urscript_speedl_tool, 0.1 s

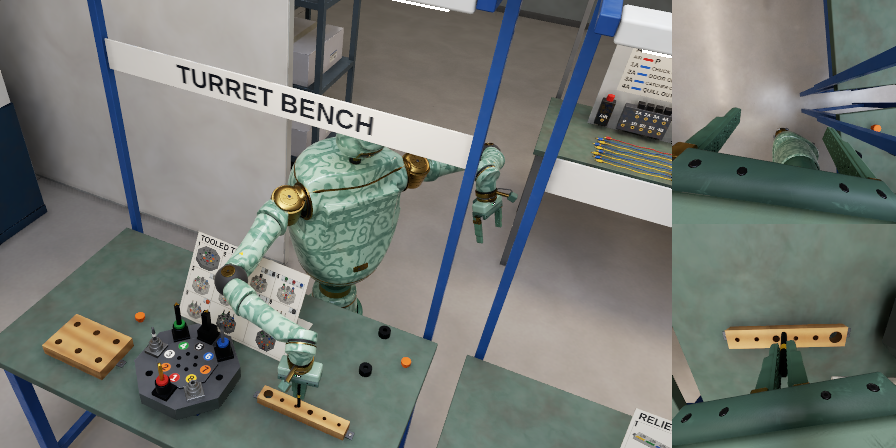R -7 1352 936, 0 100 -1, -98 1 22, 9. L 593 1182 1476, 25 94 -21, -68 1 -74, 110. Base. Camera 1511, 4 63 78, 100 -7 0

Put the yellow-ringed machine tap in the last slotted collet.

speedl(in_tool([0.023, 0.219, -0.068, 0.00, 0.00, 0.00]), a=5) # right
rq_move(255) # right
speedl(in_tool([0.000, 0.000, 0.000, 0.00, 0.00, 0.00]), a=5) # left
rq_move(0) # left
set_base([0.000, 0.000, 0.00])
